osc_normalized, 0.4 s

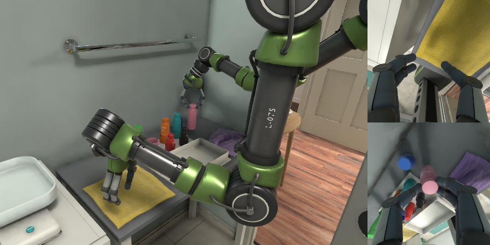R 720 -132 149, -3 -5 -100, -53 -85 6, 25, tips 0 -21 145, 12 22 147, -12 21 147. L 385 376 93, 3 5 -100, 54 -84 -3, 49, tips 0 34 145, 12 -33 146, -12 -33 146. Base. Camera -176 597 581, 72 -55 -41, -59 -81 5

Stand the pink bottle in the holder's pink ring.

[-0.207, 0.311, 0.349, -0.070, 0.114, 0.001, 0.84, 0.000, 0.000, 0.000, 0.000, 0.000, 0.000, 0.000, -0.006, -0.003, 0.000, 0.000, 0.000, 0.000, 0.000, 0.000, 0.22, 0.000, 0.000, 0.000, 0.000, 0.000, 0.000, 0.000, 0.000, 0.000, 0.000, 0.000, 0.000]
